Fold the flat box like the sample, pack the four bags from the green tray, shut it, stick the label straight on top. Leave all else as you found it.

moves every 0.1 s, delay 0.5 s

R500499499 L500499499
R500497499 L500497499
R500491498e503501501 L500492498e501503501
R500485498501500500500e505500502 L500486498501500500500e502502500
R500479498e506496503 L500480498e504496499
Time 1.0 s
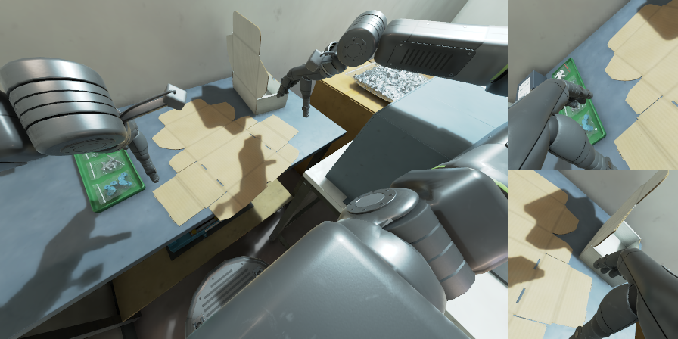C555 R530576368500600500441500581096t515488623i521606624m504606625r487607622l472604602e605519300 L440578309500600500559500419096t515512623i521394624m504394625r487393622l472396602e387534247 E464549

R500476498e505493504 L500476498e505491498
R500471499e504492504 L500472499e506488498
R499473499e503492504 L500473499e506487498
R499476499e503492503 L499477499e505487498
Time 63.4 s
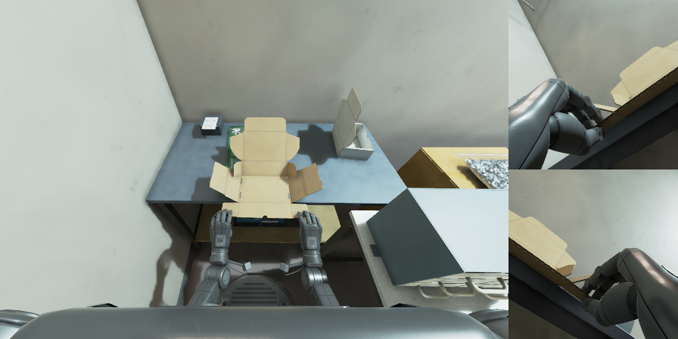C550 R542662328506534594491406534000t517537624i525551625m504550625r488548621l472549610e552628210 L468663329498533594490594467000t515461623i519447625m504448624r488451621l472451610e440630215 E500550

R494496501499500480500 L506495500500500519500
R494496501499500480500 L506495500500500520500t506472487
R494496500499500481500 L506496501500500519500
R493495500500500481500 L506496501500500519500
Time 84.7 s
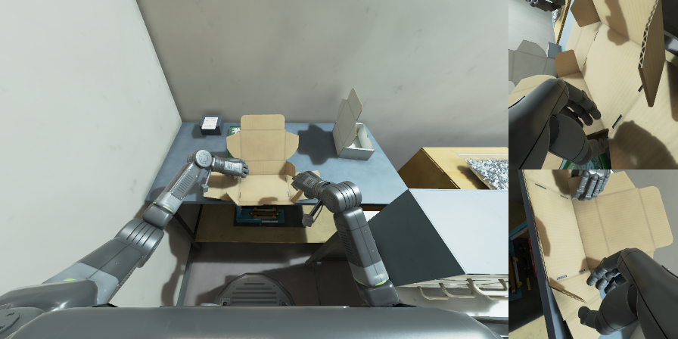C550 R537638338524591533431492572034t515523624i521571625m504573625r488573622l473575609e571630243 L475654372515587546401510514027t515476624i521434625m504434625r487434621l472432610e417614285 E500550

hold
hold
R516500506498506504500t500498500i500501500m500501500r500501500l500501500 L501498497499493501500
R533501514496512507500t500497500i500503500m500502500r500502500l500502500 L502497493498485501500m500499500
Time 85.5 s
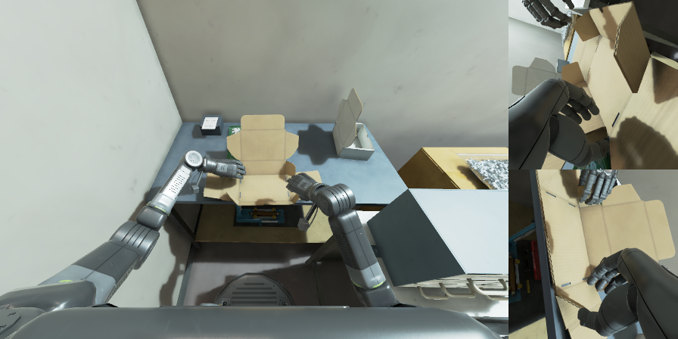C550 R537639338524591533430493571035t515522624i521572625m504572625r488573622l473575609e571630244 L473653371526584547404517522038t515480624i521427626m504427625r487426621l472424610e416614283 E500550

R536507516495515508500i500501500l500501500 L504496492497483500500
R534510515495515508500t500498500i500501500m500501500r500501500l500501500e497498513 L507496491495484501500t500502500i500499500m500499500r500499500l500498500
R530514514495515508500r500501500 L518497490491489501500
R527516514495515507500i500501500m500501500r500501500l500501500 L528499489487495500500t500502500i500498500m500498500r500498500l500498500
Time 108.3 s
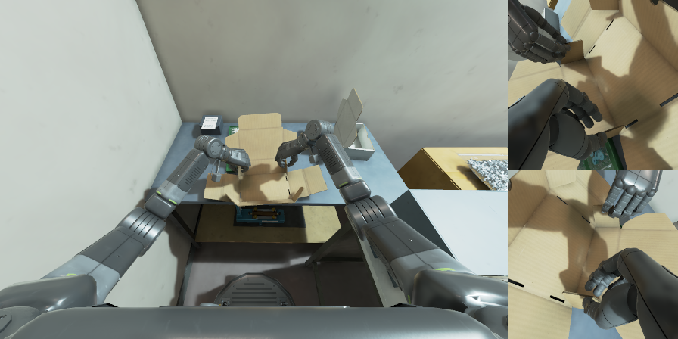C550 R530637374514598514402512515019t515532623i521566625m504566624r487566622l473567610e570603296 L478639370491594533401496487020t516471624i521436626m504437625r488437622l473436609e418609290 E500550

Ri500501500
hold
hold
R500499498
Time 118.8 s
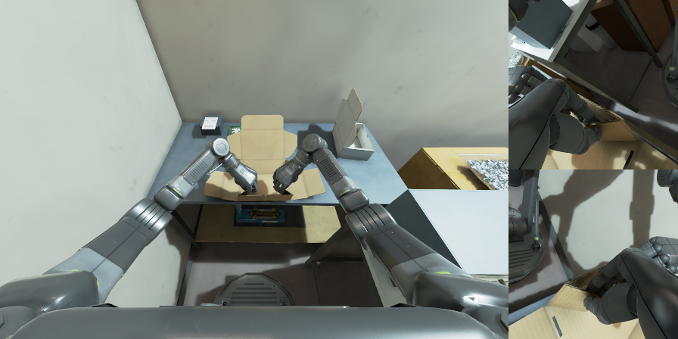C550 R524649349488599504420493441000t513540624i519551624m502556626r488546621l473550609e570607293 L487650348511599505415507552000t512460624i517450625m504443626r487453622l472451609e423605296 E500550

R503501507502517495500i499489495m503483490r500502501 L495499506501482505500
R504501507501518495500 L493499506501482505500
R506501507501518495500 L493500505501483505500
R508502506500518494500 L491500505500483505500
R509502505500518494500m500484492 L490501504499482505500
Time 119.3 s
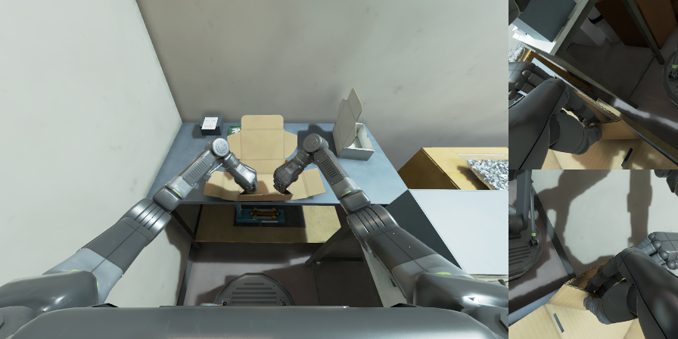C550 R525649351492599506413496451000t514540624i521551624m502555626r488545620l473550609e571608291 L486649349507600507409503542000t512460624i517450625m504444626r487453622l472451609e421606295 E500550

R509503505500518494500 L490501503499482505500
R509503504499517495500 L490501502499484505500
R507502502499511497500m496487493 L493501501499490504500
Li502518492r499497501
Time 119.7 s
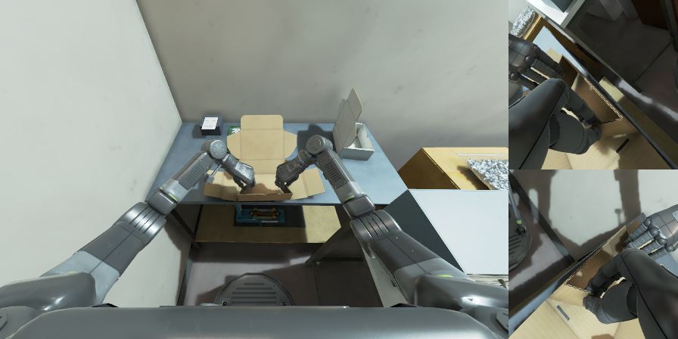C550 R528649354501600508404503472000t515541624i520552624m505555625r488544620l473550609e573609288 L483649352498600508402497520000t513460624i517449625m504444626r488454621l472451609e419607293 E500550

hold
hold
L500500499t507472486i498514494m500510495r500501500
Rt505527487i500487494m497486492 Lt503485494i498507497m500505497r500501500
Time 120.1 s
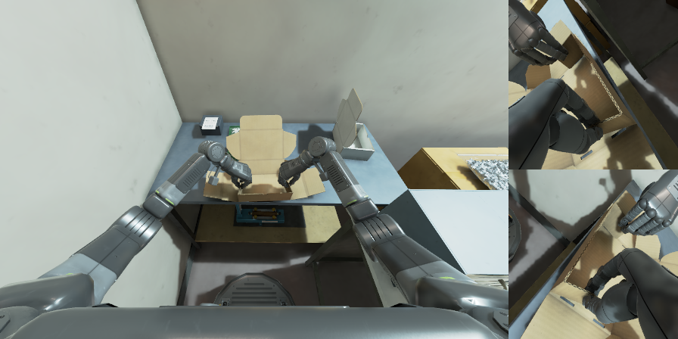C550 R531649356509599506401509494000t516541624i520552625m509554625r489544620l473550609e575610287 L479650354490599505401490496000t514460624i517448625m504445625r488455621l472451609e417608291 E500550

R501502499 L499500499t499500500i499500500m501500500
Lt499501500i499499500m501499500r500499500l500499500
R501503498 L499499499t500501500i500499500m500498500r500497500l500498500
Rm496486492r500500499 L498498499t500499500m500499500r500498500l500499500
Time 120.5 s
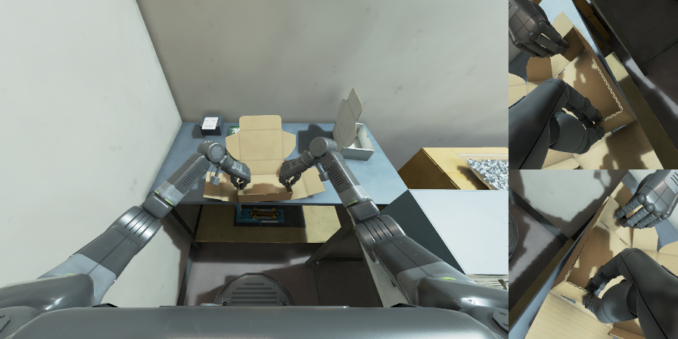C550 R532649356509599506401509496000t516541624i520552625m508554625r488544620l473550609e575610286 L479650354489599505401489495000t517460624i523449626m504446625r487452622l472451609e416608291 E500550

L498497499t500500499i500499500m500499500r500498500l500498500
L497489500501500499500t500504499i500492500m500495500r500494500l500495500
L494476502501501498500t499512499i500486499m500489500r499483500l499485500
L491472508503503495500t499505500i499494499m500495500r501493500l500493500
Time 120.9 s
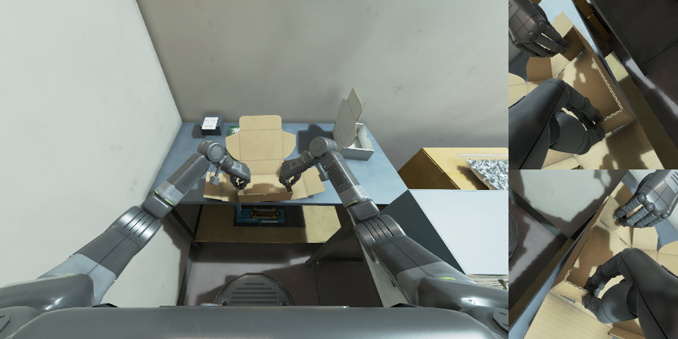C550 R532649356509599506401509496000t517540624i523552625m509554625r488546621l473550609e575610286 L478650354489599505401489495002t516463624i522447626m504445625r487452622l473450609e416608291 E500550

L488480517506507491500t499507501i499494500m500493501r501490500l500492500
L487489524508509487500i499497500m500495500r501493500l500492500
Rt506528487 L486493526508510486500t500509500i499491500m500490500r500488500l500490500
R501503499500501499500 L486494526508510485500t500504500i500496500m500496500r500495500
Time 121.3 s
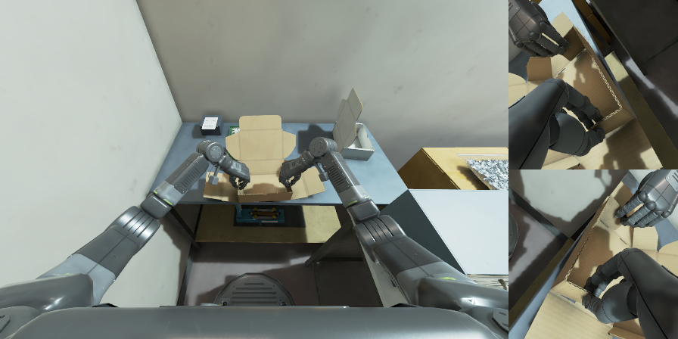C550 R532649356509599506401509496000t516540624i522552624m507554625r488545620l473550609e575610286 L477647354490599505401490495008t516465624i522442626m504442625r487447622l473446609e415607291 E500550

L487494526509509485500t500505500i500495500m500496500r500495500l500493500
L490495520507507489500r500497500
L496497510504504495500
L499498502
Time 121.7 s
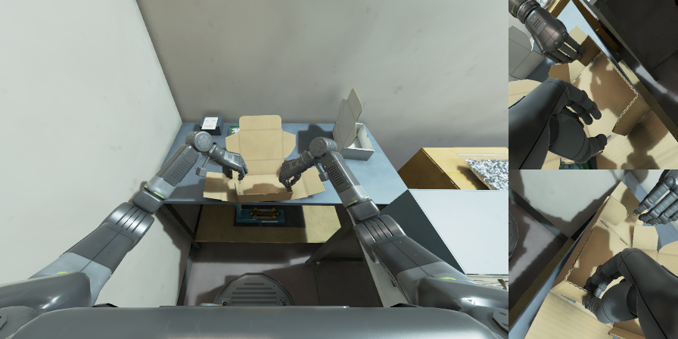C550 R532650356509599506401509496000t516540624i522552624m507554625r488545620l473550609e575610286 L473640362505599514400504505025t515473624i521434625m504433625r488434622l472433609e413604293 E500550

hold
hold
hold
hold
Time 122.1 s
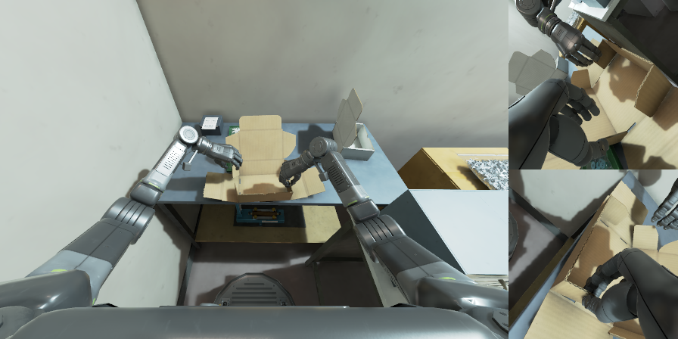C550 R532650356510599506401510496000t516540624i522552624m507554625r488545620l473550609e575610286 L469638372525594522404521518036t515479624i521428625m504427625r488427622l472425609e415602296 E500550

L503514501500501499500t500499500i500501500m500501500r500501500l500501500
L505528502500501498500t500497500i500503500m500502500r500503500l500503500
L506529502t500496500i500501500m500501500
L505521503t501490498i500504499m500502499r500505500l500505500
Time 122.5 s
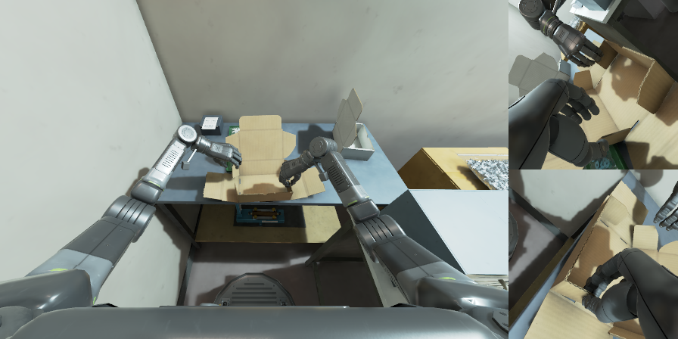C550 R532650356510599506401510496000t516540624i522552624m507554625r488545620l473550609e575610286 L469638372525594522404521518037t515479624i521427625m504427625r488426622l472425609e414602296 E500550

L506516503t500497500i500504500m500504500
L505513502500499501500t500496499i500503500m500501500
L503508501t501489497i500506499m500503500
Lt500502500i500499500m500499500
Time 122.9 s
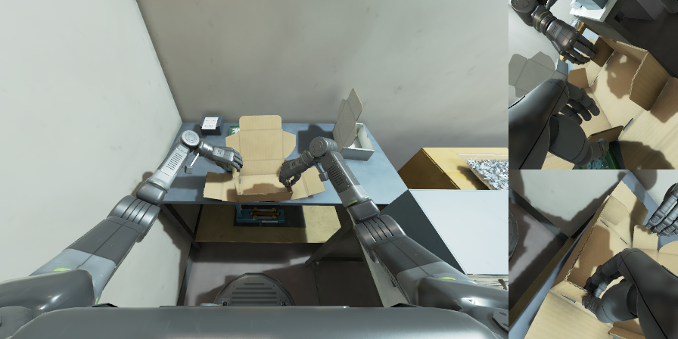C550 R532650356510599506401510496000t516540624i522552624m507554625r488545620l473550609e575610286 L471646373527594522404523519033t515477624i521429625m504429625r488429622l472427609e418603296 E500550

Rt506528486i497488495m499485491 Lt500496500i500503500m500502500
Lt500492498i499505499m500503499r500505500l500504500
Lt502483494i499510497m500506498
Ri500488495m504488493r500502502 Lt502482493i499511497m500507498r500505500l500505500
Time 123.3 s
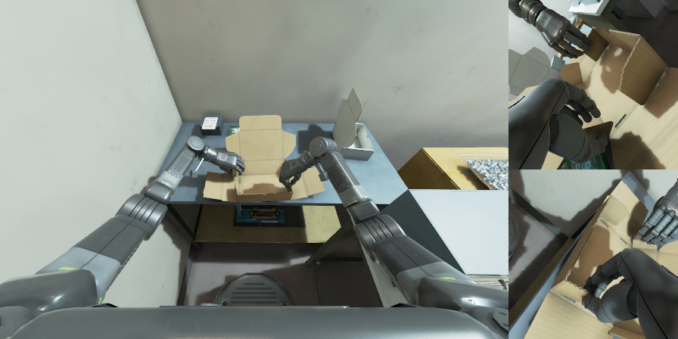C550 R532650356510599506401510496000t516540624i522552624m507554625r488545620l473550609e575610286 L473652374526594522404522518022t515469623i521434625m504431625r488432622l472431609e422603298 E500550

Lm500505499r500503500
R499502498 Lt501492497i500507498m500503500l500503500
Rt505528486i499487494m501486492 Lt500492497i500508497m500502500r500502500l500503500
Lt501491497i500509497m500503500r500503500l500503500
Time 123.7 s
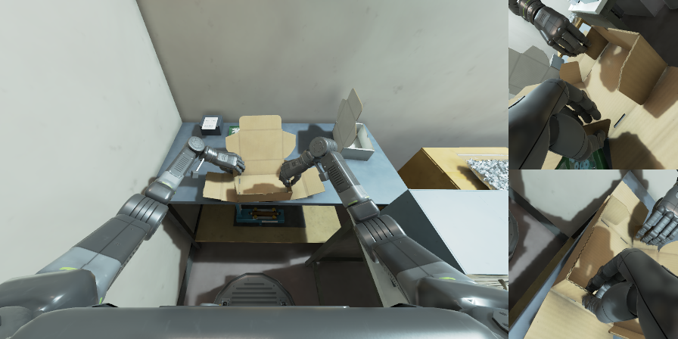C550 R532650356510599506401510496000t516540624i519552625m501553624r488544619l473550609e575610286 L472652375526594522404522518008t516460621i520440623m504435624r488436622l472433609e422603298 E500550

hold
Lt501490496i500510497m500502500r500502500l500502500
Lt501489496i500511497m500503500r500502500l500502500
Lr500502500l500502500
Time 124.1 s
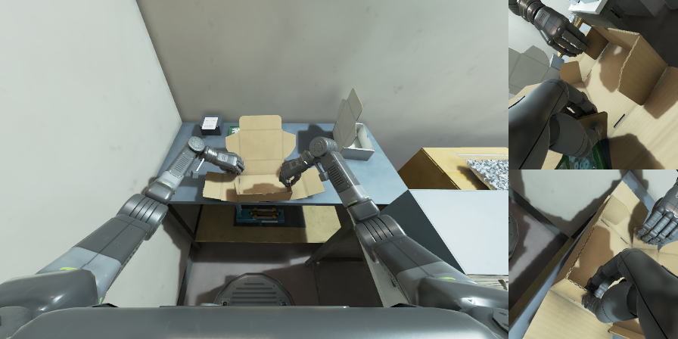C550 R532650356510599506401510496000t517540624i521552625m505553624r489545620l473550609e575610286 L472652375526594522404522518000t517455619i520442623m504440623r488439622l472437609e422603298 E500550

Li500512496m500503499l500502500
L501501498504499501500t501487495i499513496m500504499r500503500l500502500
L502502494509496504500i499513495l500502500
L502504491514494505500t501486494r500504498
L503505490515493506500t501485494i499514495m500504499r501505498l500502500
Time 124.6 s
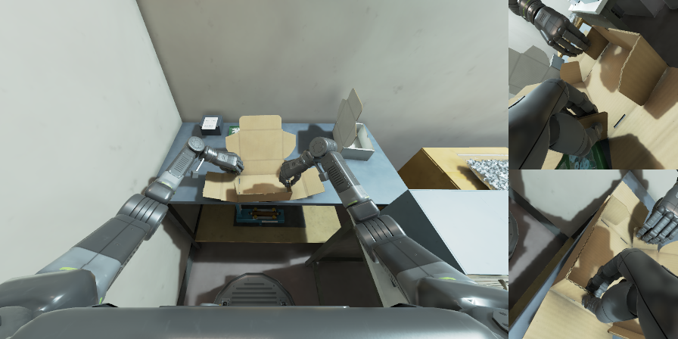C550 R532650356510599506401510496000t517540624i520552625m506553624r489544620l473550609e575610286 L472652375526594522404522518000t517455620i521442624m504442624r488443622l473441609e422603298 E500550

L504505491515493506500
Rt504528486 L505505492515492505500
L505506492515492504500t501484492m501504498r500504498l501502499
L504507492515492504500
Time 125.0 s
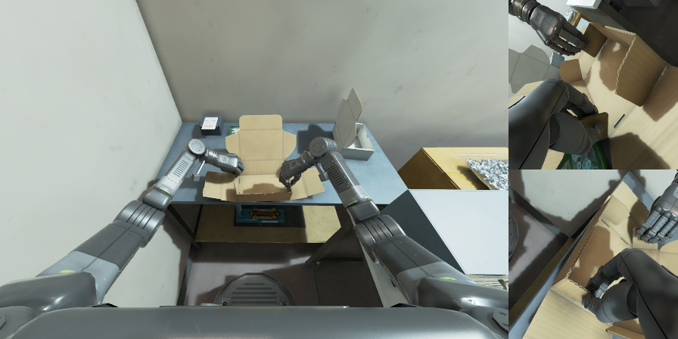C550 R532650356510599506401510496000t517540624i520552625m506553624r489544620l473550609e575610286 L473653373521592533403516516000t517455621i521443625m504443624r487444622l472443609e417608291 E500550

L504507493516492504500
L504507493516493503500t501483492m500504498r501503499l500501500
L503507494514494502500
L502507495511495501500
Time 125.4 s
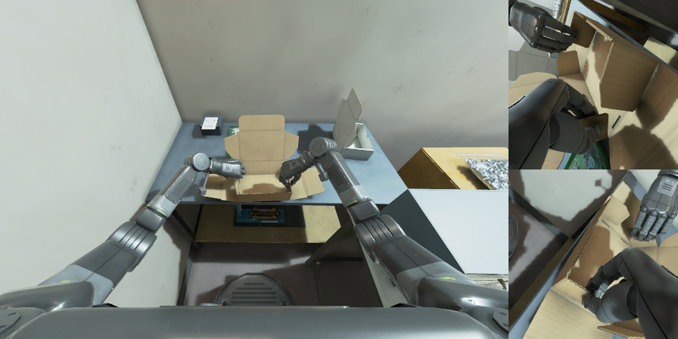C550 R532650357510599506401510496000t517540624i520552625m506553624r489544620l473550609e575610287 L475654371510584554401506508000t516456622i520443625m504443624r488444622l472444609e413615281 E500550

Rt503528486 L502506497508496501500
hold
hold
hold
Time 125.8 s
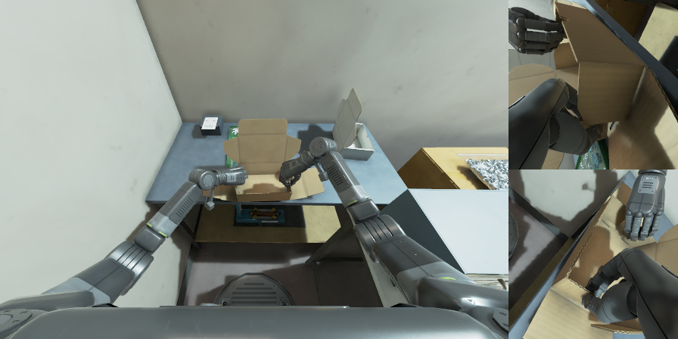C550 R532650357510599506401510496000t517540624i520553625m506553624r489544620l473550609e575610287 L476657369500571571400501499000t516456621i520443625m504443624r488444622l472444609e413621270 E500550

L499502500503500500500
L499503499507500500500
L498504498509500500500
L499504498509500500500
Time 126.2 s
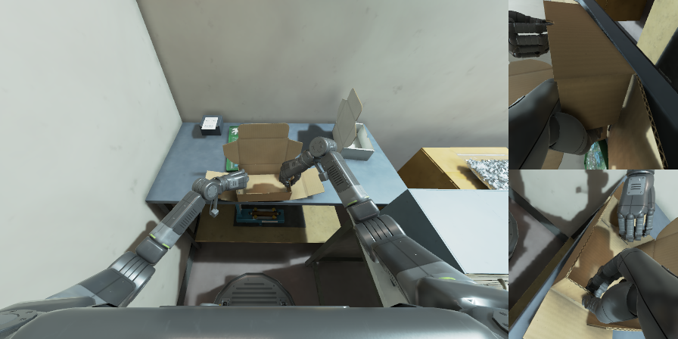C550 R532650357510599506401510496000t516541624i520553625m506553624r489544620l473550609e575610287 L476658368497566576400500496000t516456621i520443625m504443624r488444622l472444609e414623267 E500550

L499505498506500501500
L498506498
R500503499 Li500514494r500502499
Rt502528486r499502501
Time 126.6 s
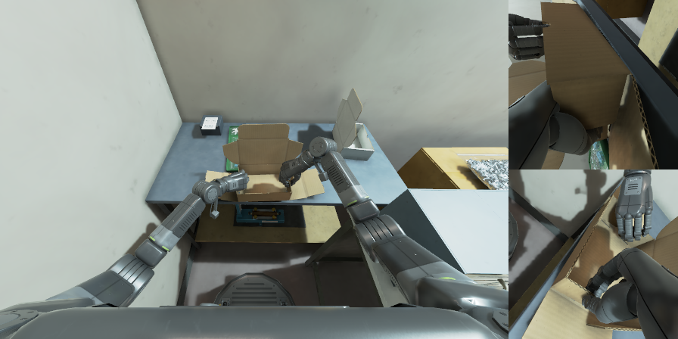C550 R532650357510599506401510496000t516541624i520553625m506553624r489544620l473550609e575610287 L477658368497560580400501496000t516456621i520443625m504443624r488444622l472444609e414624265 E500550

hold
Re494505498
Re485509496
Rr499503502e478512495
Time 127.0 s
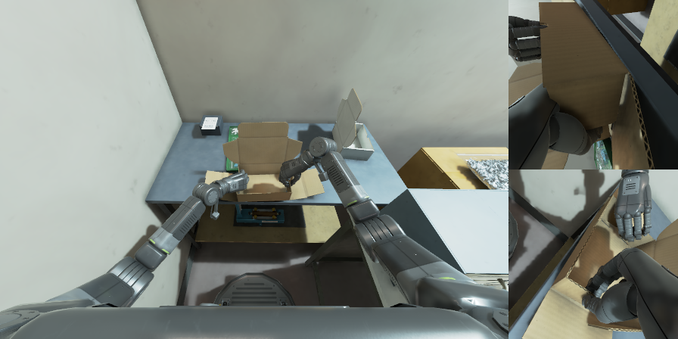C550 R532650357509599506401510496000t516541624i520553625m506553624r489544620l473550609e575610287 L476657369497558581400500496000t516456621i520444625m504443624r488444622l472444609e414624264 E500550

Re475512495
Re474511496
Re472509496
Re478506497
Lt502482492r500501500
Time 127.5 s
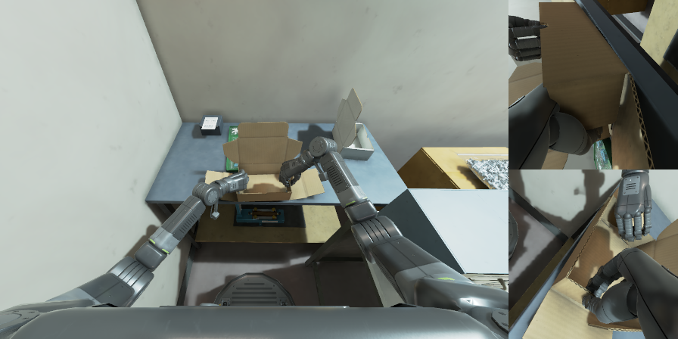C550 R532650357509599506401510496000t516541624i520553625m506553624r488544620l473550609e569613286 L476657369497558581400500496000t516456621i520444625m504443624r488444622l472444609e414624264 E500550

hold
L499506498
hold
Rt501528487i500488495
